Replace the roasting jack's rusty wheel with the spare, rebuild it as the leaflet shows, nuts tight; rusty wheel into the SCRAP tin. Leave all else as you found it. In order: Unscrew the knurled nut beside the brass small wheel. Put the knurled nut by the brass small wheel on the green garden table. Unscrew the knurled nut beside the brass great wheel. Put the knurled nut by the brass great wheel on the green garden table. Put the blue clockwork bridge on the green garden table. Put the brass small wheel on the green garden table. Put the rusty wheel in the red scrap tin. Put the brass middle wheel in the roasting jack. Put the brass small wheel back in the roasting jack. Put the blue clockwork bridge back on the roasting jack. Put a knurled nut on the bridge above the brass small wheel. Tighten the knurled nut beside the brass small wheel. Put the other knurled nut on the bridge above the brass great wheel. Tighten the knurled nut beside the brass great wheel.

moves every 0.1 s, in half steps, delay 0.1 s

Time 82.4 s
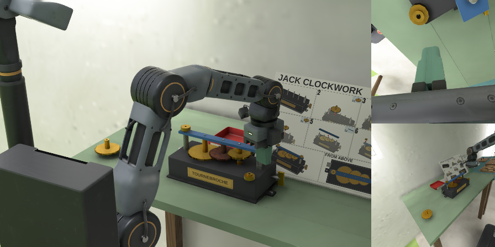C524 R546690613501600500581499558000e484618561

R489506502511520496536
R479510501523540491500
R475508500531554489500
R479508503539562492500
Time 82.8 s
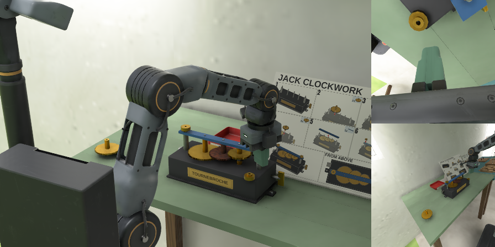C524 R544691613504600508589492545000e480616558

R481508504542564497500
R483508504545562502500
R483510504548562507500
R483512504547558509500
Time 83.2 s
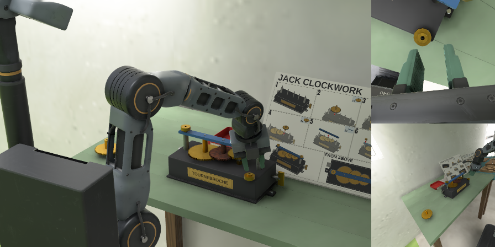C524 R539692614517593533599484495035e470614550

R485516503539546509500
R490518500529532509500
R494512499515516506500
hold
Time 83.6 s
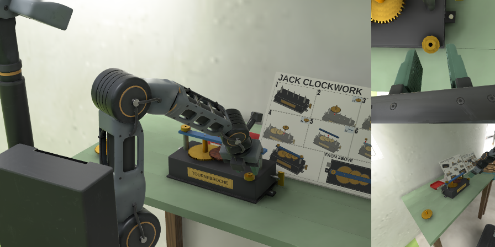C524 R536695615526582551590498457036e465613545

hold
hold
R501512504
R502522511
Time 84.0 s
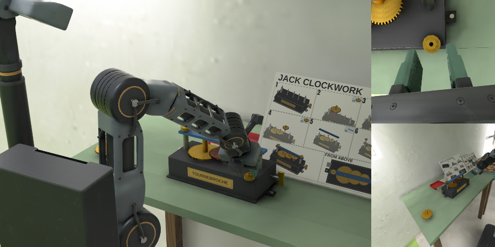C524 R536696615526581552590500456036e465613545

R501526513
R500526508
R501524506
R504522509500500500464
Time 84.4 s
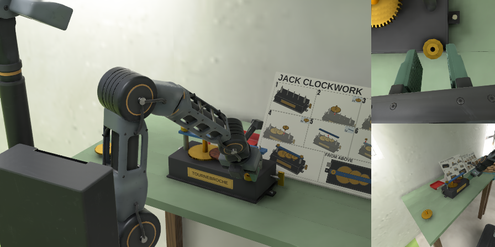C524 R536701617526581552590500456036e468613548

R504522509
R504520507
R501512502
R500506502
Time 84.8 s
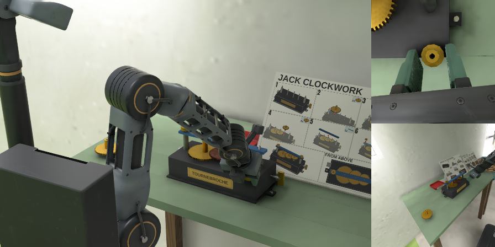C524 R537705618526581552590500456030e471614550

hold
hold
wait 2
R499488498500498500500
R497474493497496497500
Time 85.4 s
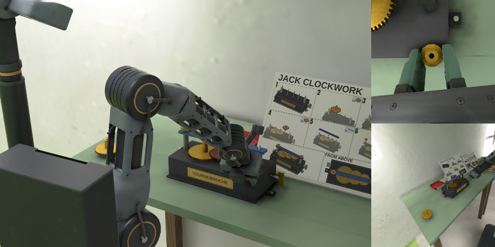C524 R537705618527581552590499456027e471614551

R499480479481488483500
R498498471466480470500
R498508471457474465500
R500512475454472467500
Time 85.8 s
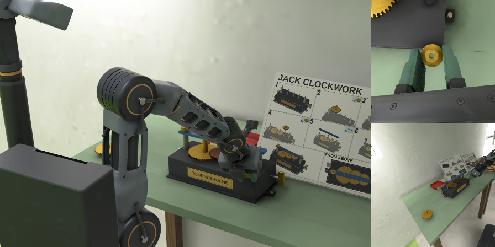C524 R537702614532584544592483465027e467613547

R503514476450470468500
R502516474444466469500
R501518476441466472500
R501520476438466475500
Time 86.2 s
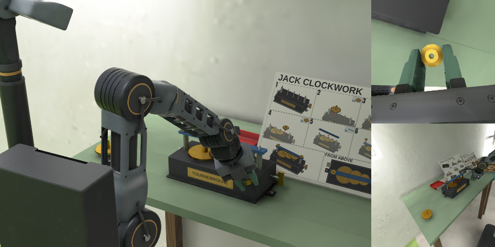C524 R537704609546586521588453499027e467613548

R503520478435464479500
R503520478435466481500
R503520480434468485500
R500520482432468491500
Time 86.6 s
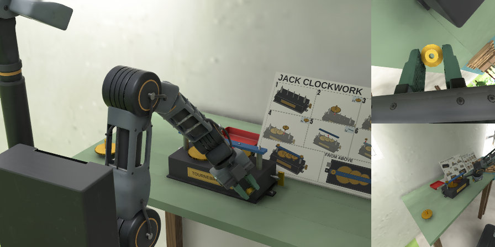C524 R538708604559581494574450545027e470614554

R500522484431470494500
R499524485431472496500
R501528488439476498500
R500532492451482501500
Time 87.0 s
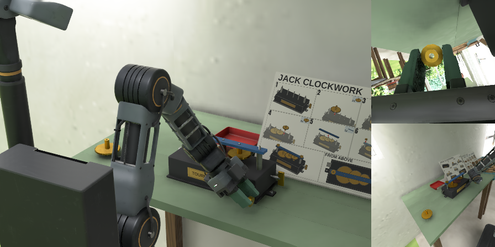C524 R538712600567567470557479580027e476617565

R501532494469490501500
R500526498
R498518500
hold
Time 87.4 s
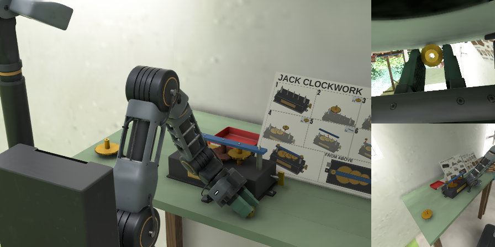C524 R538718599571558460549500587026e480621575

hold
R500506500
R500504500501500502510
R500502500
hold
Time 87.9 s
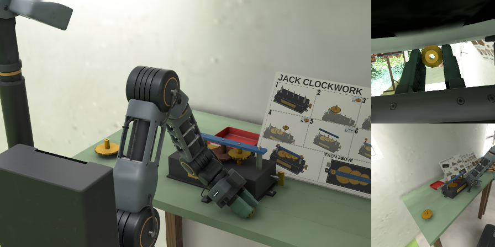C524 R538718599571558460549500587026e480621575

hold
R498500501
R490486506500498502500
R483470510501494504500
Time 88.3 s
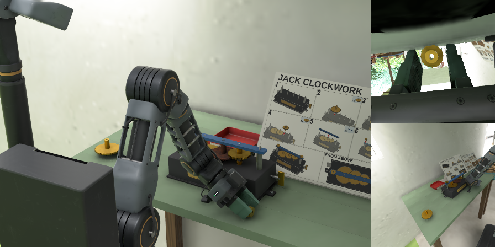C524 R538718599570559460549500587036e479621575

R488470506507496514500
R500480500512500527500
R507492496516502537500
R507498496519502541500
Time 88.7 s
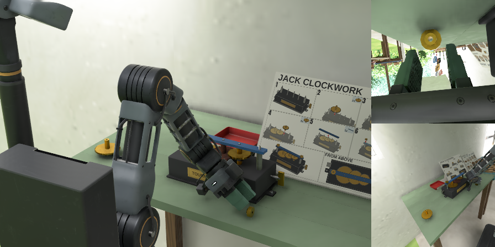C524 R536712600564568464547502588036e476618567

R507498496521502542500
R507498496521502542500
R507500496521502542500
R507500497522502540500
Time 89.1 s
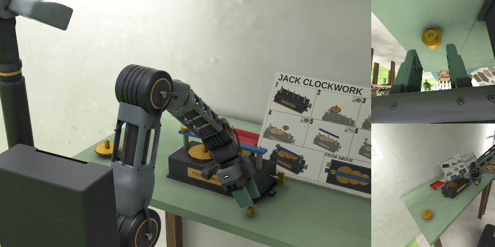C524 R537711599538589475548504588036e476616560

R507500496522502540500
R507500496522500540500
R507500497524500540500
R505500497525502541500
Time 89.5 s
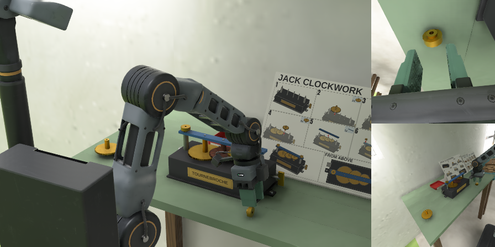C524 R538711598509599490548505588036e480616558

R507500496526502539500
R507500496526500539500
R507500497526500539500
R507502496524502536500
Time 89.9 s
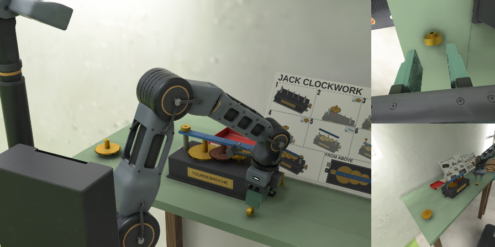C524 R540710598478597509548502588036e488619558

R510506494520502529500
R509510496514502520500
R505508497508502510500
hold
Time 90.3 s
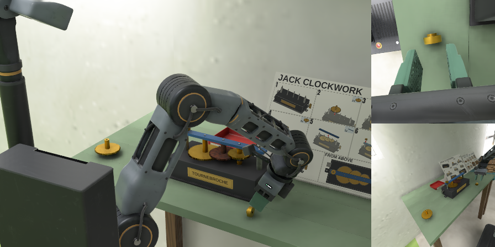C524 R542711597458588524549500587036e497622558

hold
hold
R495512503500500502500
R490520506500498502500
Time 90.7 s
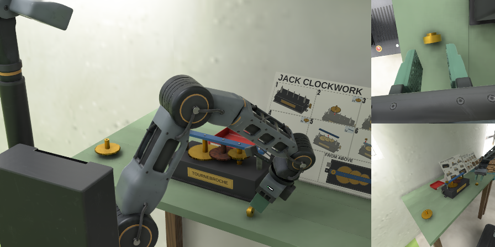C524 R542711597457587525549499587036e498623558

R488522507
R488522507500498502500
R490522506
R493522504500500500464
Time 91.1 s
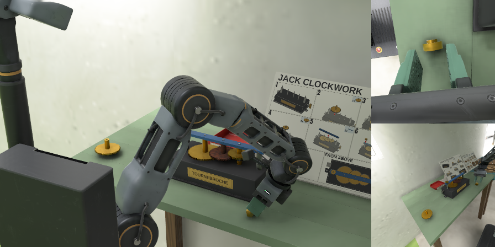C524 R539715598455586524548500588036e499624559

R493522503
R493522503
hold
R498506501
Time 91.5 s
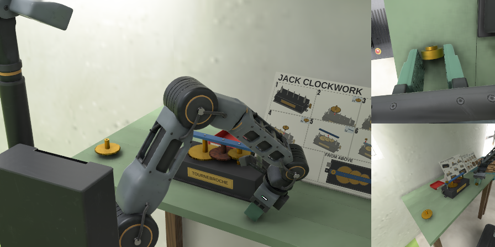C524 R538720599455586524548500588027e500624560

hold
hold
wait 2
R502490499499500498500
R505478497496500493500
